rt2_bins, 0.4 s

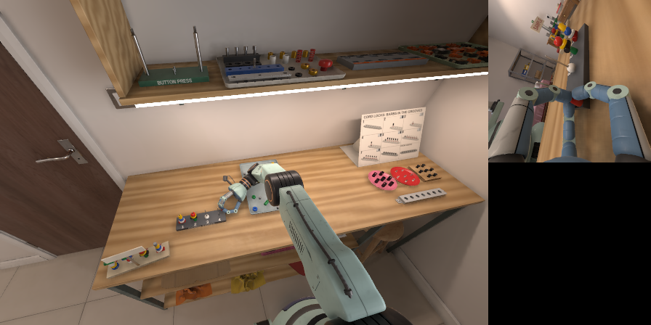R 492 234 34, -56 79 -25, 15 -20 -97, 5, tips 0 -5 131, 12 6 131, -12 6 131. Base. Camera 48 197 774, 70 -11 -71, -16 -99 0

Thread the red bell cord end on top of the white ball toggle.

0 128 128 128 128 128 128 247 128 126 128 135 129 132 121 129 131 128 128 128
